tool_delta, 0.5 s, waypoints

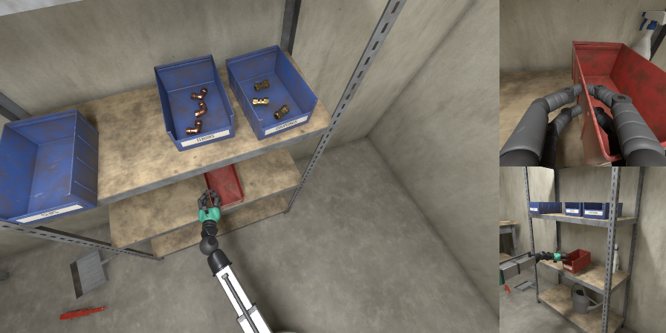R -192 979 352, -11 28 95, 98 -10 14, 0, tips 18 -6 145, 18 6 146, -18 6 146, -18 -7 146. Camera 1097, -1 89 45, 100 1 0

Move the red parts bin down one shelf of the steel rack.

R511519583500495498501t500522486i500463471m500465475r500533479
